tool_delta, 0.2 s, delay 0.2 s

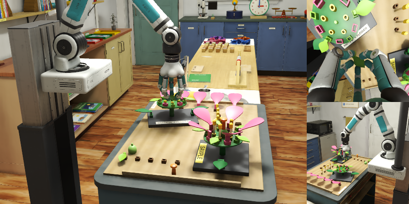R 66 473 1430, -1 100 0, 1 0 -100, 37, tips 0 -26 147, 18 -6 144, 16 21 147, -16 22 147, -18 -6 144. Base. Camera 634, -1 33 94, 100 3 0

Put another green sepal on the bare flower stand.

R507460522500500496485t500506497i499500499m492495496r507495497l502501499 B500500500
